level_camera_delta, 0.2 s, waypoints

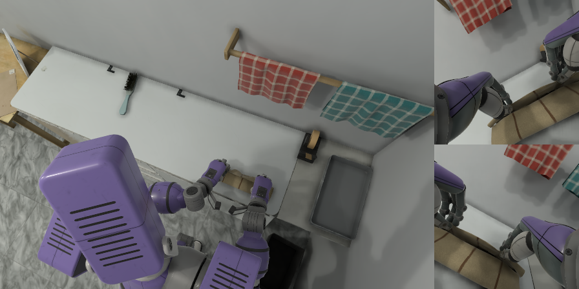R 72 1104 261, 2 92 39, 37 -37 85, 0, tips 15 39 125, 22 49 125, 4 49 124, -13 47 122. L -57 1106 311, 27 92 28, -37 37 -85, 0, tips 15 -41 123, 21 -55 125, 4 -55 124, -12 -51 121. Base. Camera 1965, -8 93 36, 100 8 0

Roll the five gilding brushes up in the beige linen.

R497504492503500498500t502518493i498490496m500498499r500501500 L496505492503500499500t500499500i500502499m500500500r500499500 B500500500
